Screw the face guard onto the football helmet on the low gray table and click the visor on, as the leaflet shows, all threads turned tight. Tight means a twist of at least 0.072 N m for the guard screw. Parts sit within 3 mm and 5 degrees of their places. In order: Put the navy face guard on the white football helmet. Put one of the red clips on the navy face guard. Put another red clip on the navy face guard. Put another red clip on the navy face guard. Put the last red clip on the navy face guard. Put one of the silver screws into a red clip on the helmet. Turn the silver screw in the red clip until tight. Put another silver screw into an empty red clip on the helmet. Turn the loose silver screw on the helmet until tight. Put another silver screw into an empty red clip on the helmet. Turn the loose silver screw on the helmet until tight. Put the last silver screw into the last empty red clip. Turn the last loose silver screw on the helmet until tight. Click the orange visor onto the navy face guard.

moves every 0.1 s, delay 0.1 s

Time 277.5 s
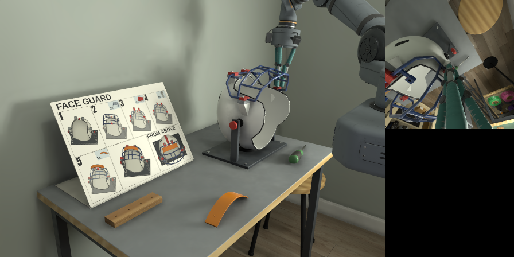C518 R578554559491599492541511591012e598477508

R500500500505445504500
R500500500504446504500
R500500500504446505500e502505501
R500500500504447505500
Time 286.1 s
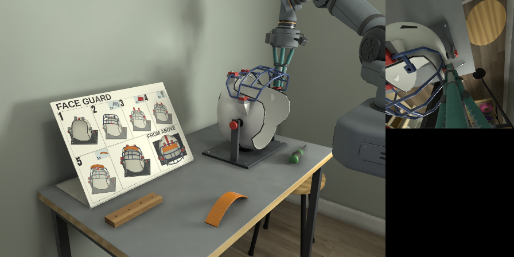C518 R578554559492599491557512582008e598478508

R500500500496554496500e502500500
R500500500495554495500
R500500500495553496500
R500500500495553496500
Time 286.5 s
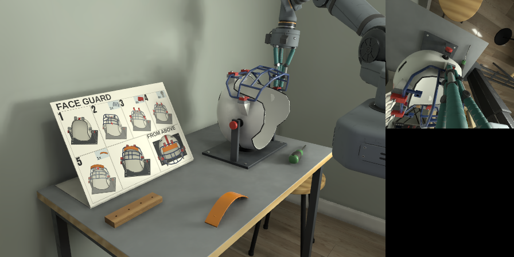C518 R578554559492599491597510524008e598477508

R500500500496553495500
R500500500495553495500
R500500501495554495500
R500500501495554496500
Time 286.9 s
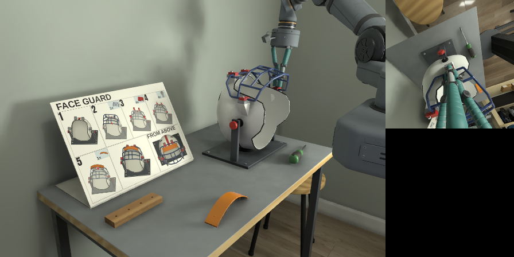C518 R578554558492599491579501438008e596477508

R500500501496554496500
R500500501495553495500e500500499
R500500501495549495500
R500500501497531497500
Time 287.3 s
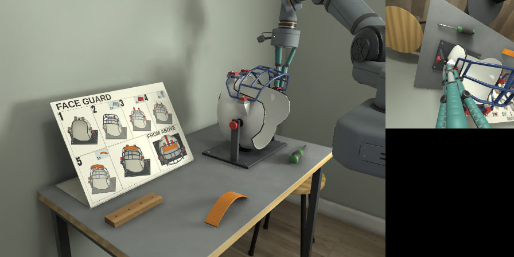C518 R578554558492599491521493402008e596476508

hold
hold
hold
R500500501500511499500
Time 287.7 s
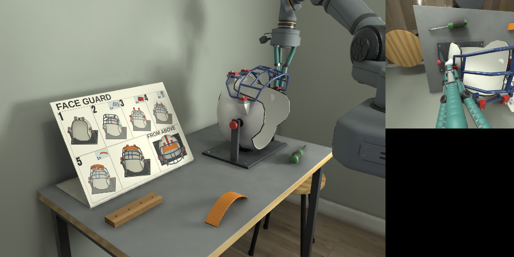C518 R578554558492599491502491400007e595476508

R500500501499522498500
R500500501498526498500
R500500501497526498500
R500500500498526498500
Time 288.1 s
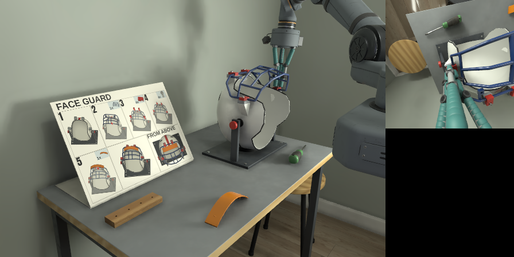C518 R578554559492599491467489406008e595476508

R500500500498526498500
R500500500498526498500
R500500501497526498500
R500500501497526498500
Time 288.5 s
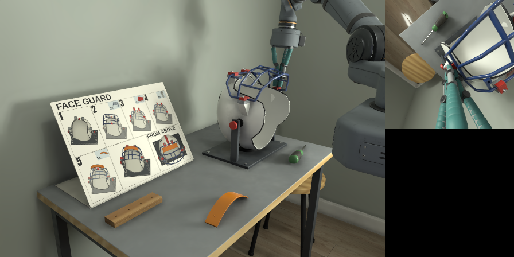C518 R578554558492599492437488423008e594475508

R500500501498526497500
R500500501498526497500
R500500501498526498500
R500500501498526498500
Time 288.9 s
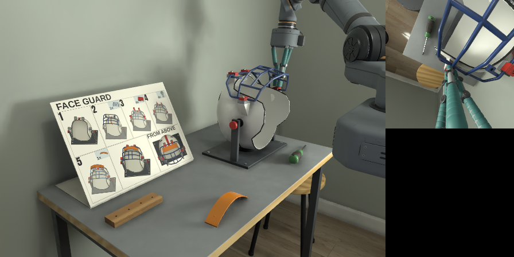C518 R578554558492599491412489455008e593475508

R500500501498526498500
R500500501498526498500e501501501
R500500501498524498500
R500500501499515499500
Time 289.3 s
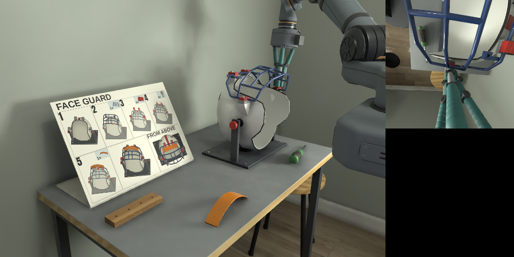C518 R578554558492599492401491493008e593475507

hold
hold
R500500501500499500510
R500500501500499500505
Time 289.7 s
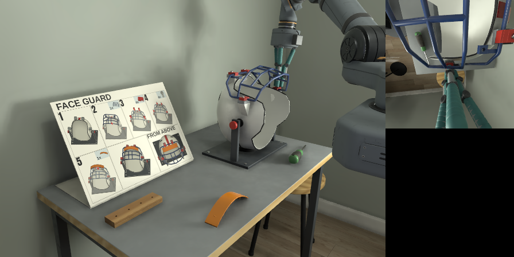C518 R578554558492599492400492502008e593475507

R500501500
hold
R499500499500497500500
R500500500501482501500
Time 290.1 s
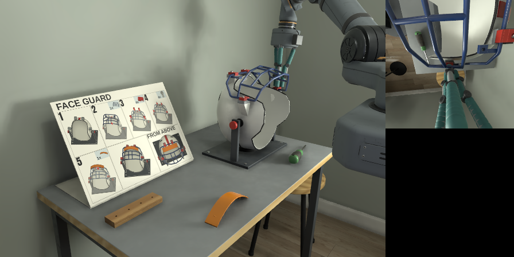C518 R578554559492599492400492501013e593475507

R500499500503464503500
R500499500504452504500
R500499500505445505500
R500500500505442505500
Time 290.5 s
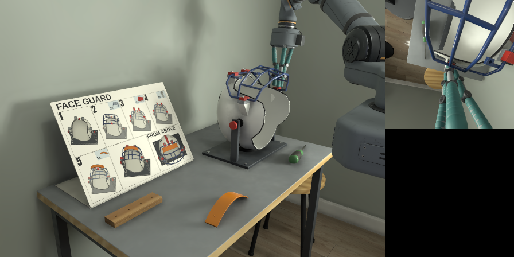C518 R578554559492599491423489437013e594475508

R501500500505441505500
R500500500505441506500
R500500500505441506500
R500500500505442505500
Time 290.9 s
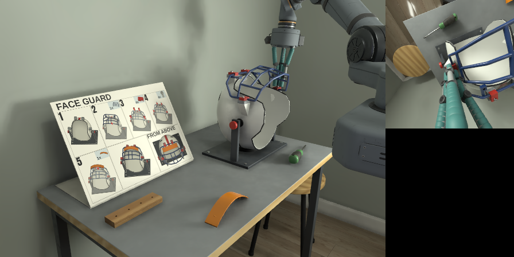C518 R578554559492599491490490401013e595475508

R500500500505441505500
R500500499505441505500e506504501
R500500499505441505500
R501500500505442505500
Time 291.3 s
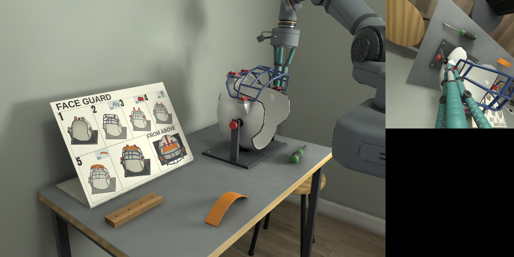C518 R578554558492599491578501438013e597477508

R500500501505442505500
R499500500505442505500
R500500500505442505500
R501500500504442505500
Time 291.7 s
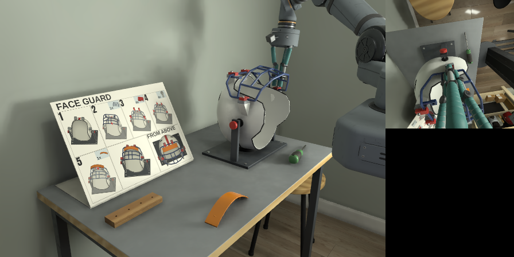C518 R578554559492599492599508510013e597477508

R500500500504442505500
R499500500505445505500
R500500499504453504500
R500501499502472502500
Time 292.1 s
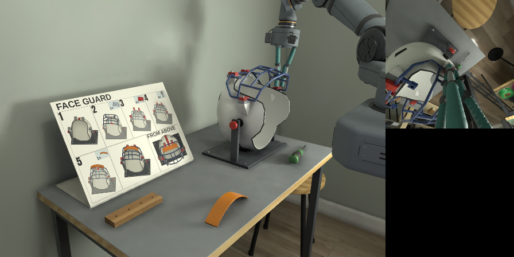C518 R578554559492599492558512581013e598477508

R499502500501490501500
hold
hold
R500501500
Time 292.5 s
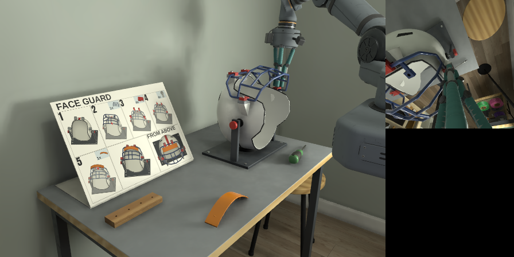C518 R578554559492599492543511589013e598477508

R500501500500500500487
hold
hold
hold
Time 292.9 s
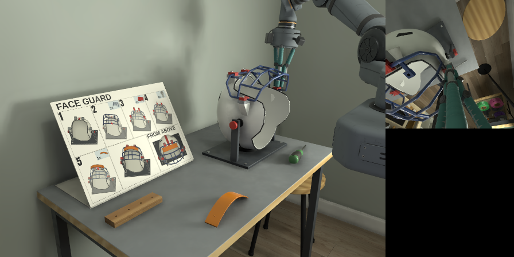C518 R578554558492599492543511589009e598477508

hold
hold
R500501500500503500500
R500501500498514499500e502503501
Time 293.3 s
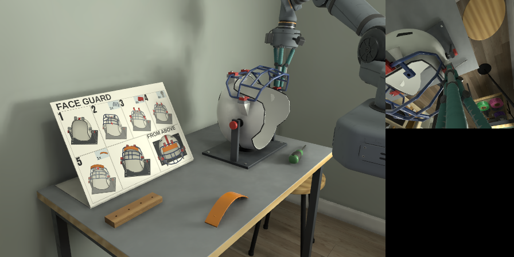C518 R578554558492599492544511589008e598477508

R500501500497527498500
R500501500496540497500
R500501500496549496500
R500501500495552495500
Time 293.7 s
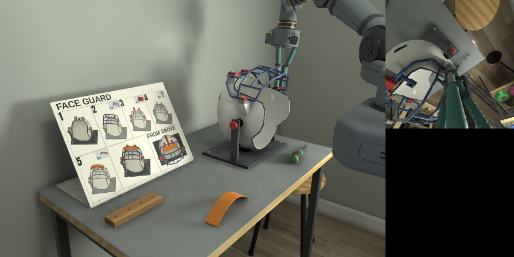C518 R578554558492599491580512559007e598477508

R500501500495552495500
R500501500495553495500e499501500
R500501500496552496500
R500500500495553496500
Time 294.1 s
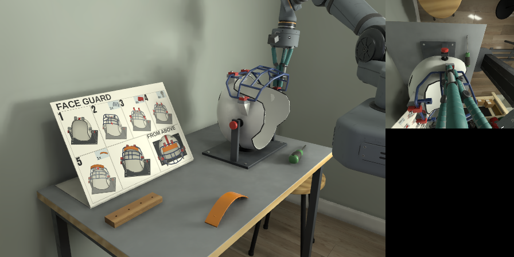C518 R578554558492599491598506484007e597477508

R500500500495553495500
R500500500495553495500
R500500500496552496500
R500500500495552496500e500501500
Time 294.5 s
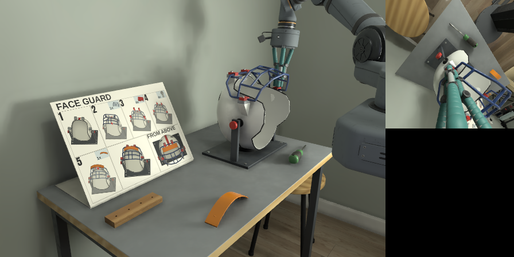C518 R578554558492599492557498418007e596475508

R500501500495549496500
R500501500497531497500
hold
hold
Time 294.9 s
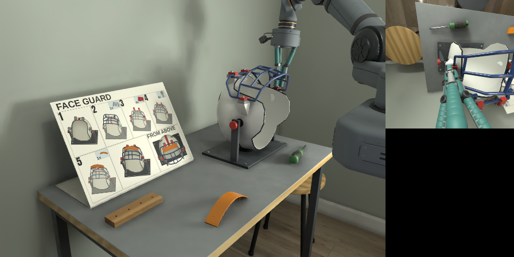C518 R578554559492599492504492400007e596476508

R500501500500500500500
hold
hold
R500500500499511499500
R500500500498522498500
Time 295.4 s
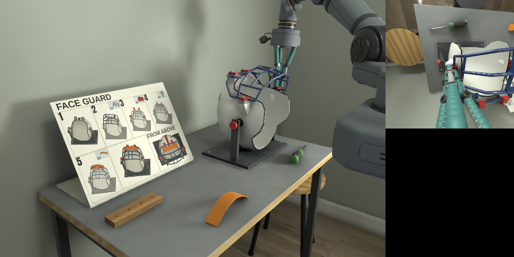C518 R578554558492599492502492400007e596475508

R500500500497526498500
R500500500497526498500
R500500500498526498500
R500501500498525497500
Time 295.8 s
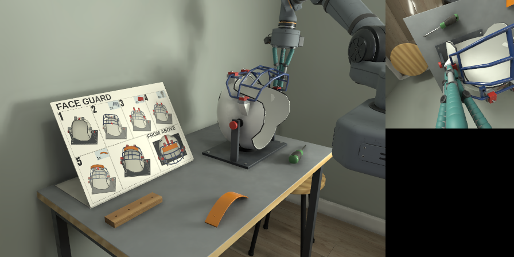C518 R578554559492599491464489408008e595475507

R500501500498519498500
R500501500499512499500
R500501500499509499500
R500500500499509499500
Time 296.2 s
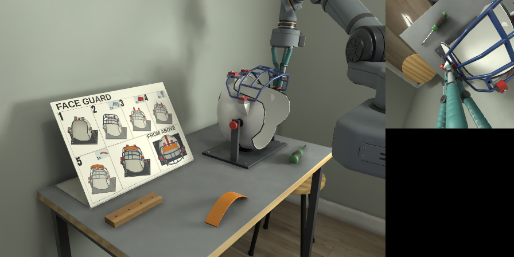C518 R578554558492599492441489420007e594475507

R500500500499509499500
R500500500500499500500
hold
hold
